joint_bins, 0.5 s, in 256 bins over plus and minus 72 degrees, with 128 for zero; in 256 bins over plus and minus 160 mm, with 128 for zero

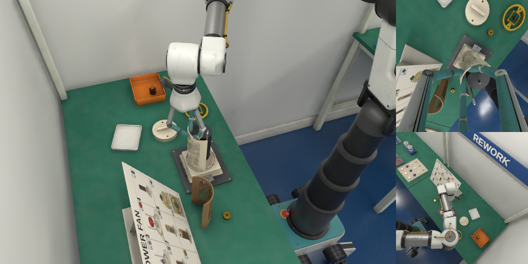R joints 79 43 -94 109 80 -83 -115, 531 -166 206, -5 -1 -100, -100 -4 5, 15, tips 0 -2 197, 15 13 199, -15 13 199. Torso joints 534. Base. Camera 701 428 979, -20 -60 -78, -96 29 3

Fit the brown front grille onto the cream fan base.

128 128 128 128 128 128 128 51 128 102 133 129 131 128 124 132 128 128 128 128 128
